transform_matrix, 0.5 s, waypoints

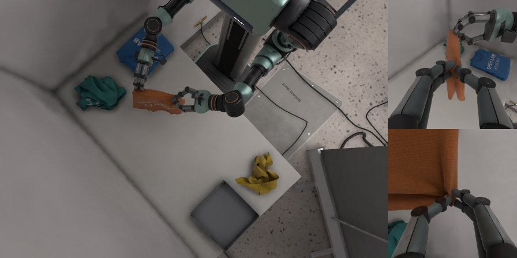R 461 -108 273, 88 46 -14, 12 6 99, 0, tips 0 -7 144, 12 6 147, -12 7 146. L 405 36 277, 45 -77 -46, -88 -47 -7, 0, tips 0 11 145, 12 -3 146, -12 -4 147. Base. Camera 534 230 1322, -8 -7 -99, -65 76 0
right matrix: -0.464 0.124 0.877 0.461 0.886 0.064 0.460 -0.108 0.001 0.990 -0.140 0.273; gripper: 0.000; thumb: 0.000 -0.007 0.144; index: 0.012 0.006 0.147; middle: -0.012 0.007 0.146
left matrix: 0.159 -0.881 0.445 0.405 -0.433 -0.467 -0.771 0.036 0.887 -0.070 -0.456 0.277; gripper: 0.000; thumb: 0.000 0.011 0.145; index: 0.012 -0.003 0.146; middle: -0.012 -0.004 0.147
base: 0.000 0.000 0.000

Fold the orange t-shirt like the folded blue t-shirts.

right matrix: -0.464 0.124 0.877 0.461 0.886 0.064 0.459 -0.109 0.000 0.990 -0.140 0.274; thumb: 0.000 0.019 0.128; index: 0.012 -0.019 0.133; middle: -0.012 -0.015 0.134
left matrix: 0.159 -0.881 0.445 0.404 -0.432 -0.468 -0.771 0.036 0.888 -0.069 -0.455 0.277; thumb: 0.000 -0.017 0.129; index: 0.012 0.019 0.134; middle: -0.012 0.019 0.134
